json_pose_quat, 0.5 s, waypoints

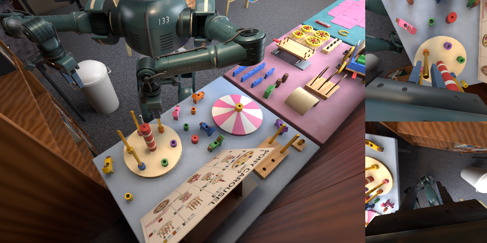R 321 -277 248, 0 0 -100, -42 -91 0, 49. L 387 48 168, 0 0 -100, 98 22 0, 25. Base. Camera 813 202 750, -55 -7 -83, -8 100 -3
{"right": {"position": [0.321, -0.277, 0.248], "rotation": [0.000, -0.977, 0.213, 0.000], "gripper": 0.049}, "left": {"position": [0.387, 0.048, 0.168], "rotation": [0.001, 0.624, 0.782, 0.000], "gripper": 0.025}, "base": [0.000, 0.000, 0.000]}

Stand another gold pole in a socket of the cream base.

{"right": {"position": [0.320, -0.277, 0.249]}, "left": {"position": [0.388, 0.050, 0.190], "rotation": [0.000, 0.624, 0.782, 0.001]}}
